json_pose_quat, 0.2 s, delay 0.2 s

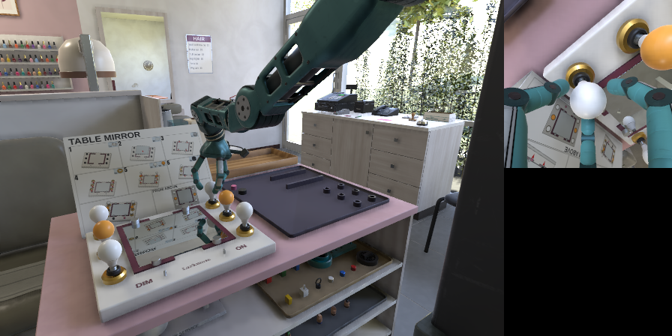R 622 46 96, -11 24 -97, -42 87 26, 53, tips 0 -34 152, 30 18 152, -30 17 152. Base. Camera -177 359 427, 82 -48 -30, -51 -86 -2
{"arm": {"position": [0.622, 0.046, 0.096], "rotation": [0.030, 0.221, -0.966, -0.129], "gripper": 0.053, "thumb": [0.000, -0.034, 0.152], "index": [0.030, 0.018, 0.152], "middle": [-0.030, 0.017, 0.152]}, "base": [0.000, 0.000, 0.000]}

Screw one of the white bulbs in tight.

{"arm": {"position": [0.623, 0.047, 0.096], "rotation": [0.080, 0.603, -0.787, -0.104]}}
